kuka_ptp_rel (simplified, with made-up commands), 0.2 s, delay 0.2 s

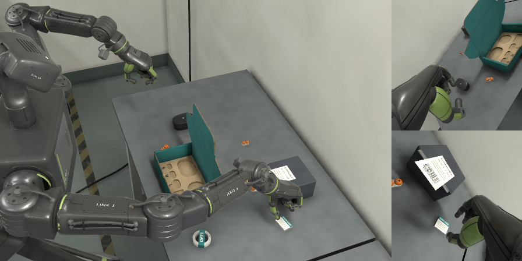R joints 86 9 -99 47 67 -48 18, 708 -71 60, 12 -24 -96, 89 45 0, 23, tips 16 20 125, 15 73 125, 6 43 74, -10 40 66, -21 39 60. L joints 59 120 -43 138 103 -56 18, 295 367 224, -1 1 -100, -99 17 1, 16, tips 17 -25 107, 17 -69 108, 6 -43 74, -10 -40 66, -21 -39 60. Torso joints 362. Base. Camera 385 -915 1165, 5 74 -67, 100 -8 0

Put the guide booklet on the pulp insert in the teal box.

R: PTP_REL {A1 -0.82, A2 -0.59, A3 0.05, A4 -1.21, A5 -0.24, A6 0.69, A7 -0.34}
R: GRIP(23.0)
L: PTP_REL {A1 0.01, A2 0.01, A3 -0.05, A4 -0.03, A5 0.01, A6 0.02, A7 -0.06}
L: GRIP(16.3)
